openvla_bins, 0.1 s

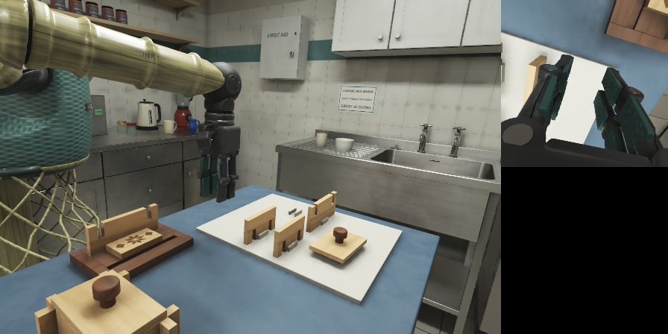R -75 51 668, -6 97 25, -81 -19 56, 38. Base. Camera 349, 4 -97 -25

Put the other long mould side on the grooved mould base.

145 127 134 128 128 128 86 128 128 128
